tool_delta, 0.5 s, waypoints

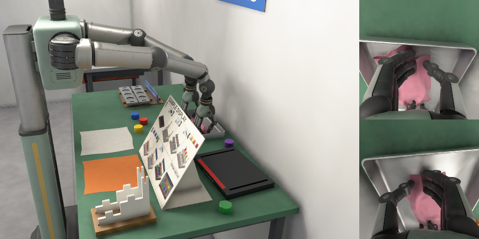R 134 776 1515, 0 100 0, -96 0 -29, 17, tips 0 -18 144, 23 16 146, 0 16 145, -23 16 146. L 67 775 1702, 1 100 0, 96 -1 29, 14, tips 0 17 145, 23 -16 146, 0 -15 146, -23 -15 146. Base. Camera 1617, 0 43 90, 100 -1 0

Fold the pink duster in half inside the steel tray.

R501501505500500500483t500522491i500488497m500489497r500488497 L500500502500500500486t500482493i500511497m500509498r500511496 B500500500
